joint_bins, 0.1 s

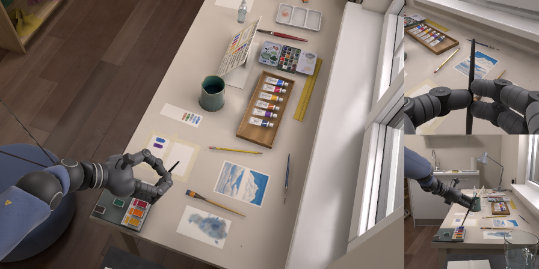R joints 110 60 -122 132 -23 -41 -152, 780 -195 901, 80 31 -52, 35 -94 -1, 0, tips 0 -12 158, 15 8 161, -15 9 161. Torso joints 539. Base. Camera 864 -619 1823, 0 52 -85, 100 6 4

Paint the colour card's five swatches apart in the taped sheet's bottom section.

130 116 130 125 117 135 140 0 128 128 128 128 128 128 128 128 128 129 128 128 128
